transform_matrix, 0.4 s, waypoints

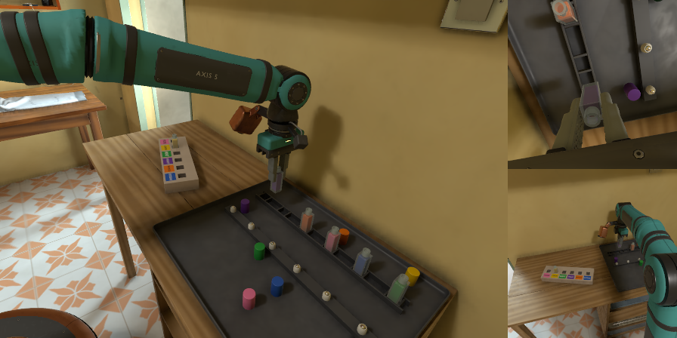R 771 -203 892, 0 0 -100, -99 11 0, 21. Camera 289 -605 1278, 60 61 -51, 73 -68 5
matrix: -0.115 -0.993 0.002 0.771 -0.993 0.115 0.002 -0.203 -0.002 -0.001 -1.000 0.892; gripper: 0.021

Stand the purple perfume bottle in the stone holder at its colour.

matrix: -0.242 -0.970 -0.001 0.733 -0.970 0.242 -0.004 -0.036 0.004 0.000 -1.000 0.901; gripper: 0.016
